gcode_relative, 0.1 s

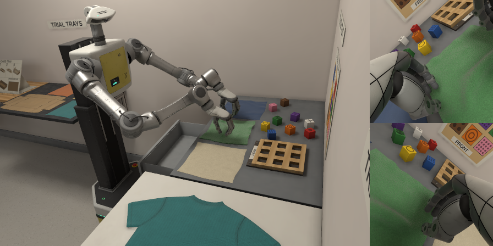R 758 -60 836, 2 0 -100, 100 7 2, 20, tips 16 32 134, 25 68 136, 7 69 135, -11 69 131. L 729 132 834, 0 0 -100, -99 11 0, 20, tips 16 -33 134, 25 -69 136, 7 -69 135, -11 -69 131. Base. Camera 1136 -1184 1528, -41 78 -47, 91 41 -11

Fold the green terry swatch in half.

T1 G91 G1 X-1.5 Y1.1 Z-2.5 A0.0 B0.0 C0.2 S20.3
T2 G91 G1 X2.1 Y-0.8 Z-2.0 A0.0 B-0.2 C0.0 S19.9
